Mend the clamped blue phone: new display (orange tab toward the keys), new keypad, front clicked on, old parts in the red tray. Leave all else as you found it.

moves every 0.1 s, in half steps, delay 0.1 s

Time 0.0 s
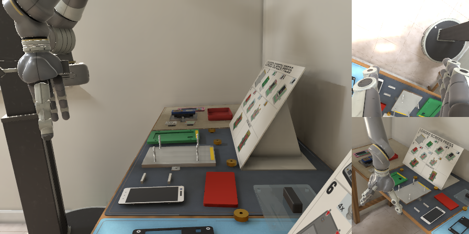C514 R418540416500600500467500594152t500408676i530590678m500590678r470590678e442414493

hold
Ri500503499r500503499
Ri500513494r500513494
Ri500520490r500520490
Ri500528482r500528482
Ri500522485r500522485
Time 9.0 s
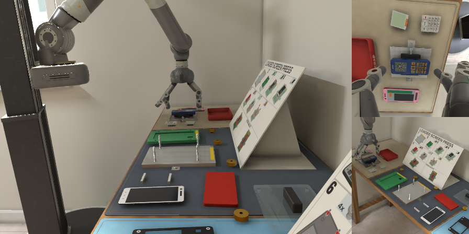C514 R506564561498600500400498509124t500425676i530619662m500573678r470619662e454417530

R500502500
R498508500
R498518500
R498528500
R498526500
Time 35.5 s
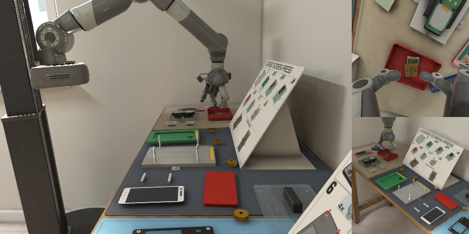C514 R546567554500600503475497597044t500466658i530623659m500533660r470625657e469440536

R463496474498570502500i500501499
R465498473498570502500
R465500473498570500500
R465500473498570500500
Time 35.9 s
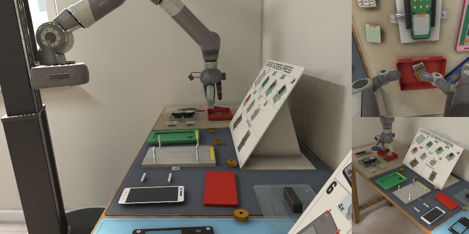C514 R538566548501600503528497596044t500465658i530625657m500533660r470625657e464432538

R465500473498570502500
R468498475498570502500
R468500475498570502500
R466500475500570500500
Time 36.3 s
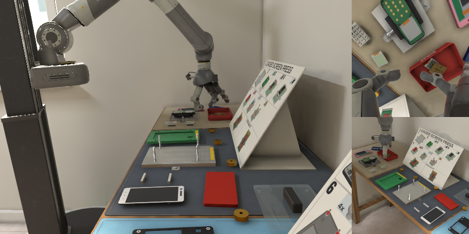C514 R530566542501600501575498566044t500465658i530625657m500533660r470625657e461427542

R465500473500568500500
R467498473498568502500
R468500475498570502500e488492526
R465502473500568502500e488492524
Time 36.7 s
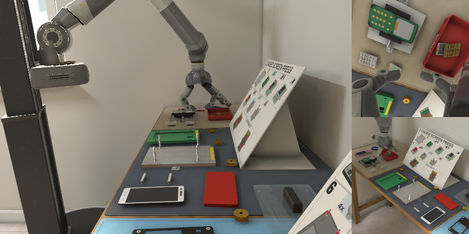C514 R523566536501600500598499517044t500465658i530625657m500533660r470625657e457423545

R461504470500562502500e490492514
R458510468500554502500
R468518475500532502500
R482524487500510500500
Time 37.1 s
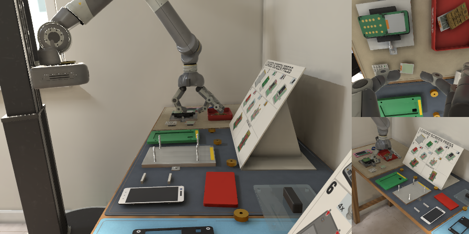C514 R514567530500600501596500473044t500465658i530625657m500533660r470625657e455421548

R493522495
R498512498
R500504500
hold
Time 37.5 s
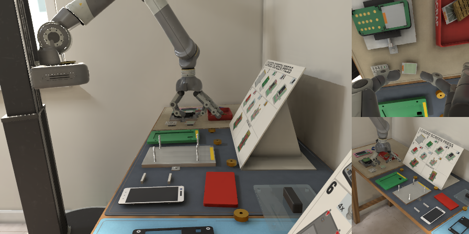C514 R513571529500600501596500471044t500465658i530625657m500533660r470625657e456423547

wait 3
R498502500
R498508500
R498518498
R498528498
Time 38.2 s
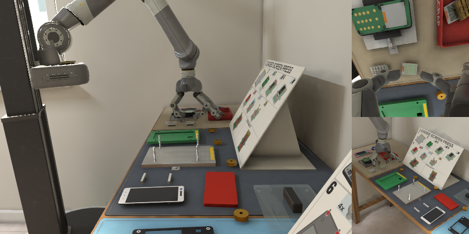C514 R512572529500600500596500471044t500465658i530625657m500533660r470625657e457423547

R498526500
R498516500
R500508498
R500504498
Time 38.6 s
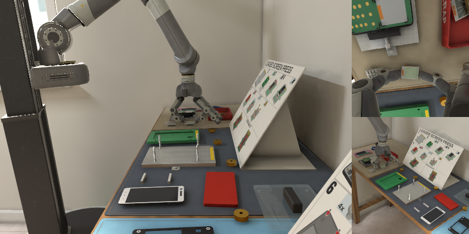C514 R512577529500600500596500471044t500465658i530625657m500533660r470625657e459426547

R500502500
hold
Rt500506500m500495499
Rt500514500m500487499
Rm500488500
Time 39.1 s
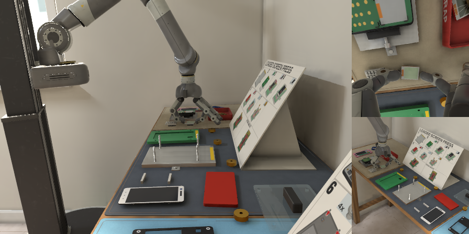C514 R512578528500600500596500471043t500466658i530625657m500532660r470625657e460427546

Rt500501500m500499500
Rt500499498i500497503m500498498r500496503
Ri500494505r500494505
Rt500501498i500494505m500496498r500493506
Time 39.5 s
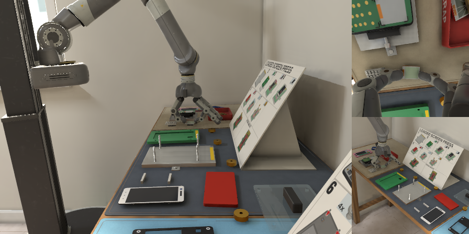C514 R512577528500600500596500471034t500471659i530625657m500528661r470624658e459427546

R500498500t500502499i500495504r500493506
R500496500i500494504r500492506
R500490500i500494504r500495503
R500484500i500494504
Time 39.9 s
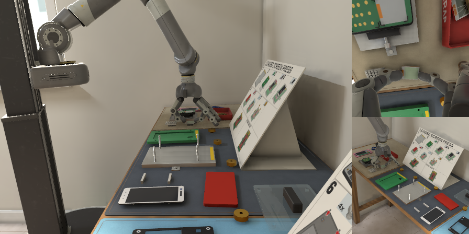C514 R512577528500600501596500471034t500470658i530617663m500527660r470615665e459426546

R500474500i500496503r500498501
R500470500
R500476500
R500488500
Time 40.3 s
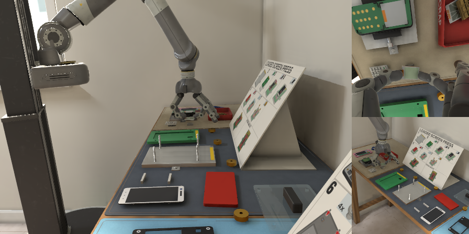C514 R512572529500600501596500471034t500470658i530611667m500527660r470612667e457423547

hold
hold
hold
R500496500
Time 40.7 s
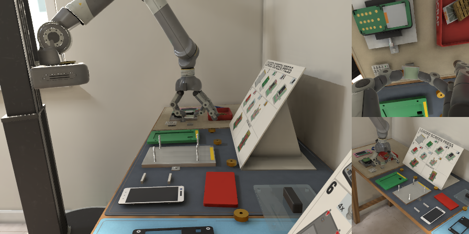C514 R512571528500600501596500471034t500470658i530611668m500527660r470611667e456422547

R500492500
R499484506
R499480518
R501484542500494500500
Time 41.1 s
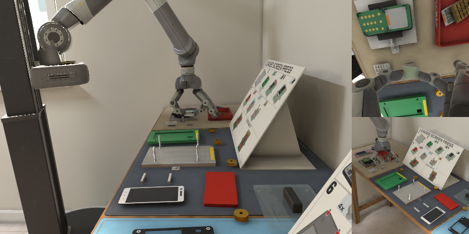C514 R512568530500600501596500471034t500470658i530611668m500527660r470611667e455421547

R500490565500488500500
R502494585500484500500
R501498593500482500500
R500502589500482500500
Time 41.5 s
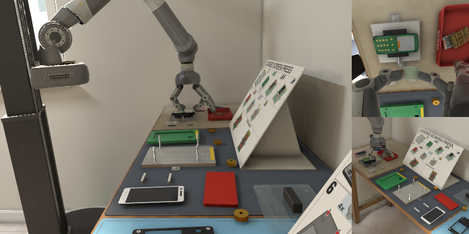C514 R512566545500600501598500481034t500470658i530611668m500527660r470611667e452420554

R500506575500486500500
R500512551500492500500
R500518526502496500500
R502516510
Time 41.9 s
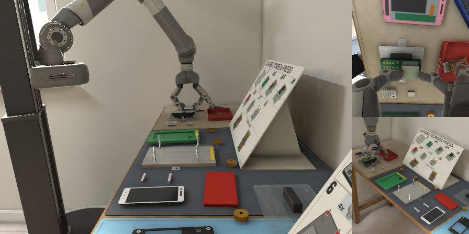C514 R512568559500600500599500490034t500470658i530611668m500527660r470611667e450422562

R500510500
hold
R500500500
hold
hold
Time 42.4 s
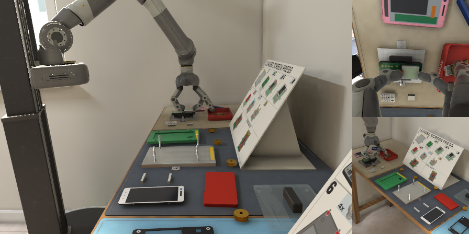C514 R513570560500600501599500490034t500470658i530611668m500527660r470611667e451423562

hold
R500504498
R500510498498500500500
R500510498
R500506500
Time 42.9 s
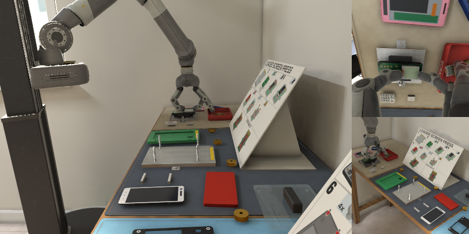C514 R513571560500600501599500490034t500470658i530611668m500527660r470611667e452424562

R500502498
R499502496
R502502498
R504502501
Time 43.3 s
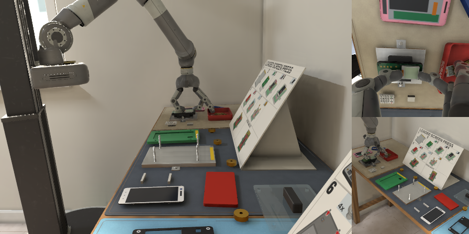C514 R513572560500600501599500490034t500470658i530611668m500527659r470611667e452424562

R503502504
R499502506t500503499m500498500
R496502503
R494502499
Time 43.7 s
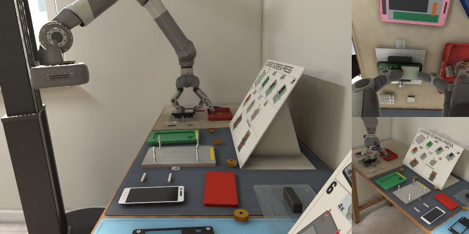C514 R513572560500600500599500490034t500470658i530611668m500527659r470611667e452425563

R497502496
R501500496
R504500497
R504500499
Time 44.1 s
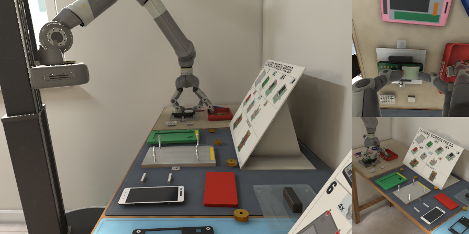C514 R512572560500600501599500490034t500470658i530611668m500528660r470611667e452424562

R502500502
R500500502
hold
R500500500
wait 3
Rt500501499m500499500
Rt500499500m500499500
Rt500498500m500502500
Rt500497500m500503500
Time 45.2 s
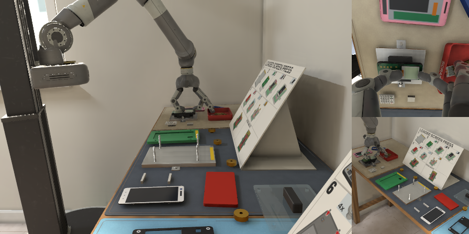C514 R513572560500600500599500490034t500470658i530611668m500527660r470611667e452424562

Rt500497500m500504500
Ri500507495r500507495
Ri500510492r500510493
Ri500511492r500511492
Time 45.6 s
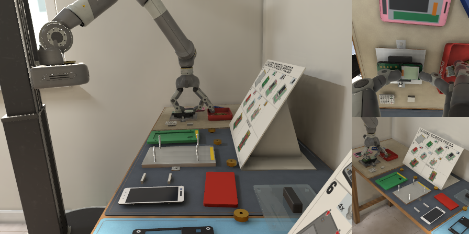C514 R513572560500600500599500490040t500467658i530612667m500530660r470612667e452424562

Ri500508494r500507494
R500496500i500505496r500504496
R498486498t500495503m500506504
R495474493500498500500t500494504r500502498
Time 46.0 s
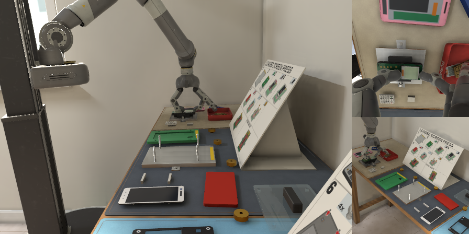C514 R513572560500600500599500490041t500467658i530624658m500531660r470622659e452424562

R487472484500484500500i500502498
R479480471500462500500i500502498
R476490465500444500500
R479494469500434500500e500482460
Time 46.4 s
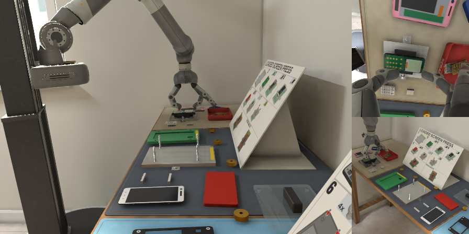C514 R510566556501600500600499505052t500461662i530623659m500537664r470624657e449419558

R479498473500430500500i500503497e500486462
R482500475500430500500
R481500473500430502500
R481500473498430502500
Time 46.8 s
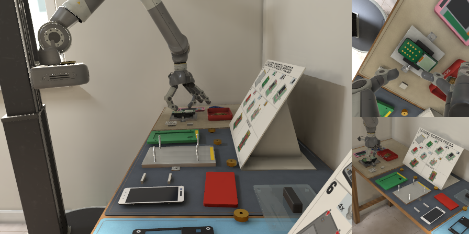C514 R505566550501600501583499555053t500461662i530623659m500537664r470624657e449415548

R479500473498430500500
R480498475500430500500
R481500473500430500500
R481500473500430500500
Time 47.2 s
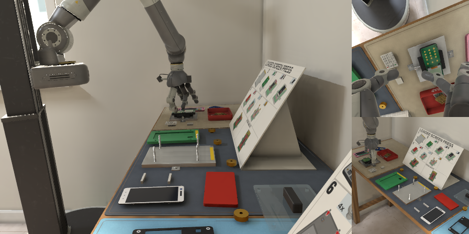C514 R501566544500600500541500591052t500461662i530622659m500537664r470624657e449412539

R482500475500430500500
R482500475500430500500
R479504471500432500500
R476508465500436500500
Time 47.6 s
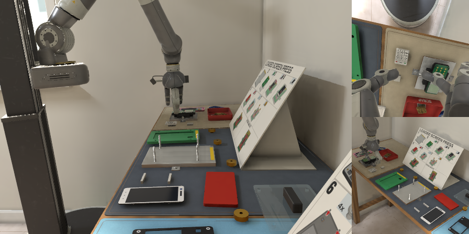C514 R496566538500600500487500599052t500461662i530622659m500537664r470624657e448411529

R477514469500450500500
R485522480500476500500
R492524491500494500500
R497516496
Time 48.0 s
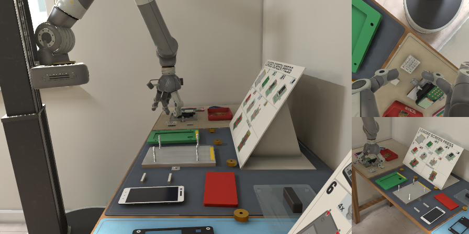C514 R492569532500600500452500588052t500461662i530622659m500537664r470624657e449412522

hold
R500502500
hold
hold
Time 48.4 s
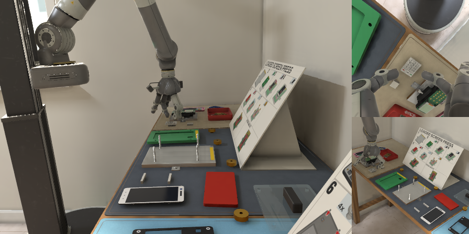C514 R492571531500600500452500588052t500461662i530622659m500537664r470624657e450413522

hold
hold
R500502500
R498508500
R498518500
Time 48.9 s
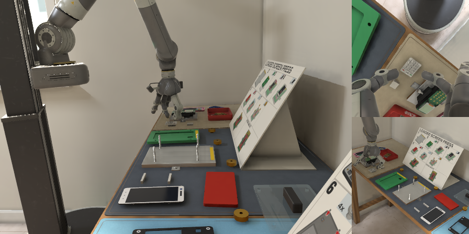C514 R492572531500600500452500588052t500461662i530622659m500537664r470624657e450413522

R498526500
R498526500
R498518500
R500508500
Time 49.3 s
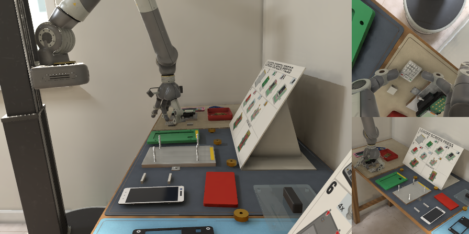C514 R491577531500600500452500588052t500461662i530622659m500537664r470624657e453416522

R500504500
hold
hold
Rt500503497i500502498m500496496
Rt500512496m500488496
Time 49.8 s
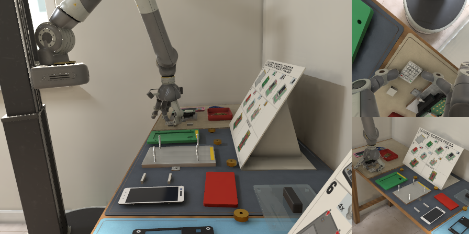C514 R491578532500600500452500588052t500461662i530622659m500537664r470624657e454417523

hold
Rm500490499
Rt500501500
R498500502t500493502m500499500
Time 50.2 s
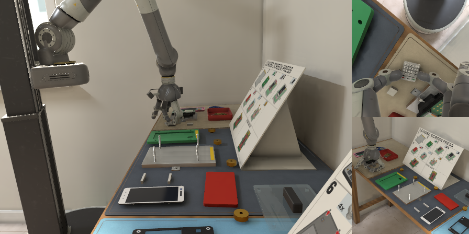C514 R491578531500600500452500588033t500469659i530621660m500525660r470624657e454417523

Rt500495501i500502498m500498498r500498502
Ri500499501r500496503
Rt500503497i500498502m500493499r500495504
Ri500497502m500494500r500494505
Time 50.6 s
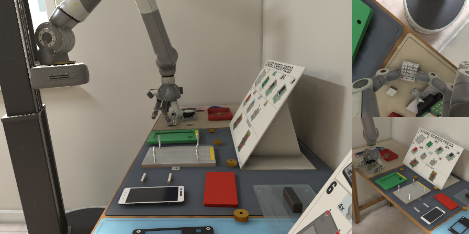C514 R491578532500600500452500588035t500464660i530620661m500523659r470622659e454417523

R500498500t500505498i500505495m500497501r500504497
Rt500498500i500505495m500500499r500504497
Rt500498501i500500499m500499499r500500501
Rt500502499i500494505m500494498r500494505
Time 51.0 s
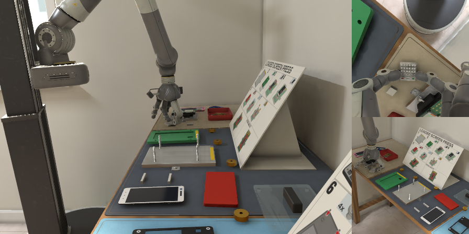C514 R491578532500600500452500588031t500466658i530622659m500520660r470623658e454417523

Ri500495504m500495500r500492506
R500498500i500496504r500495504
R500492500i500494504m500496499r500494504
R500486500i500494504
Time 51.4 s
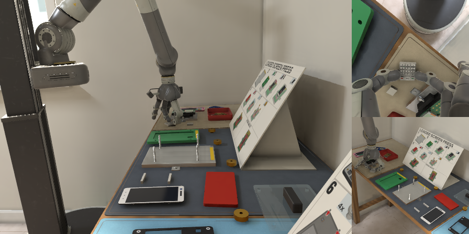C514 R491577532500600500452500588030t500466658i530617663m500519661r470616664e454417523

R500476500i500495503
R500468500
R500474500
R500486500
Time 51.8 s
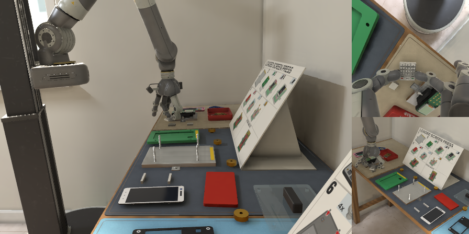C514 R491572532500600500452500588030t500466658i530611667m500519661r470611667e450413522

hold
hold
R500496500
R500492502
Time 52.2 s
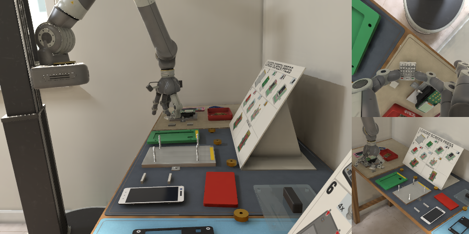C514 R491570532500600500452500588030t500466658i530611667m500519661r470611667e449412522

R501484506
R505480517500504500500
R513484541500518500500
R518490564500534502500
